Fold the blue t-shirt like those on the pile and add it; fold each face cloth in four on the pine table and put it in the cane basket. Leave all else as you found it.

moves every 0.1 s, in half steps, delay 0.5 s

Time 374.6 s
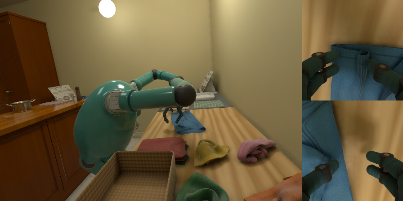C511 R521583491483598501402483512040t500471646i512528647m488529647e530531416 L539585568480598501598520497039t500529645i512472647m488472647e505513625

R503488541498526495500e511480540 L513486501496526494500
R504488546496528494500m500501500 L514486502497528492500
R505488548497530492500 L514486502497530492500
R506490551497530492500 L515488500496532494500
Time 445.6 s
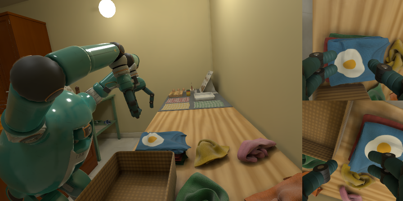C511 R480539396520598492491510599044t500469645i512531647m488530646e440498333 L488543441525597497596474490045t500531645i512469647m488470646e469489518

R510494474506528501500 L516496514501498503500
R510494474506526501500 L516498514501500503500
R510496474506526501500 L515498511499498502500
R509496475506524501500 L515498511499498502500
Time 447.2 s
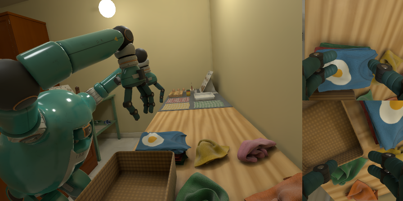C511 R488535378513599498556494583044t500469645i512531647m488530646e433500325 L499540449520598497598480493045t500531645i512469647m488470646e468491523

R498518530501490503500t500475500i500526500m500526500
R498520534498490504500t500481500
R499522537498488504500
R497526540500486504500
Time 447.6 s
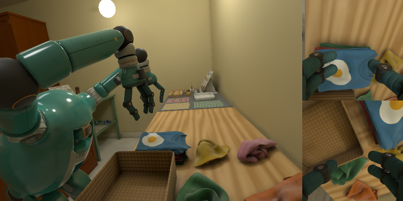C511 R487535378513599498556494583048t500467645i512532647m488532646e434500326 L499540449520598497598480493045t500531645i512469647m488470646e468491523

R496528542500484504500e520500520
R498530543500484504500m500501500
R497532545499484506500
R498536548499482506500
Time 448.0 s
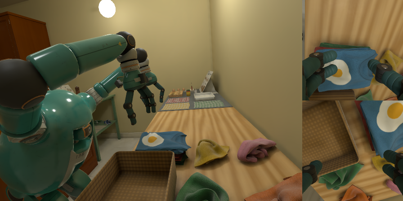C511 R487539385511599498549496587100t500441645i512558647m488558647e438501329 L499540449520598497598480493045t500531645i512469647m488470646e468491523

R498538548500482504500
R498540548502482505500
R499538546501482507500
R499540546499482506500
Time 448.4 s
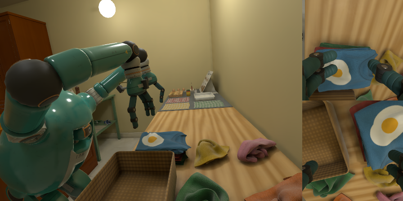C511 R486546394507600499539498592104t500439645i512560647m488560647e443502334 L499540449520598497598480493045t500531645i512469647m488470646e468491523

R498540548498486504500
R498540548499492502500e524510535
R501538547
R500538544
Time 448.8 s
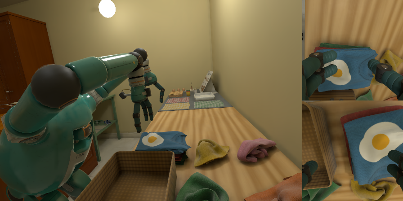C511 R486554405503600500526499597104t500439645i512560647m488560647e450505340 L499540449520598497598480493045t500531645i512469647m488470646e468491523

R500538535
R499536522
R500538509
R501538503
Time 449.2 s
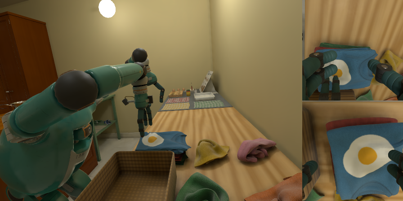C511 R485563415500600499517501599104t500439645i512560647m488560647e456508348 L499540449520598497598480493045t500531645i512469647m488470646e468491523

R502534501
R500530500
R498518499
hold
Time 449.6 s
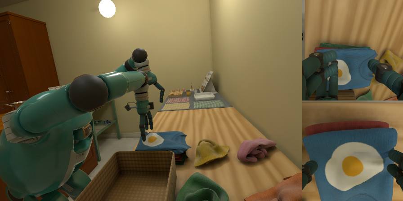C511 R485571422500600500517500599104t500439645i512560647m488560647e459513352 L499540449520598497598480493045t500531645i512469647m488470646e468491523

hold
hold
hold
R500502500
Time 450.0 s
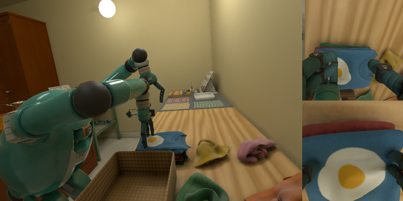C511 R485578422500600500517500599104t500439645i512560647m488560647e460516352 L499540449520598497598480493045t500531645i512469647m488470646e468491523

R500504500
R500506500
R500508500
R500508500
R500506500
hold
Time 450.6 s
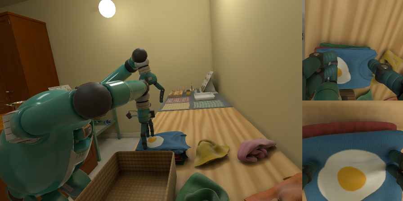C511 R485579422500600500517500599104t500439645i512560647m488560647e460516352 L499540449520598497598480493045t500531645i512469647m488470646e468491523

R500504500
R500506500
hold
hold
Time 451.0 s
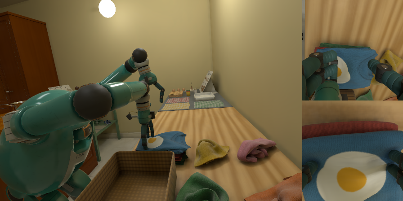C511 R485580422500600500517500599105t500438645i512560646m488561646e460517352 L499540449520598497598480493045t500531645i512469647m488470646e468491523

hold
R501506498
hold
hold
R500506500t500501501
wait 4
Rt500501500i500501501
hold
Rm500499501
hold
hold
R500484500m500499500
R501468498t500502500i500501500
R502454496500498500500t500505500i500498500m500497500
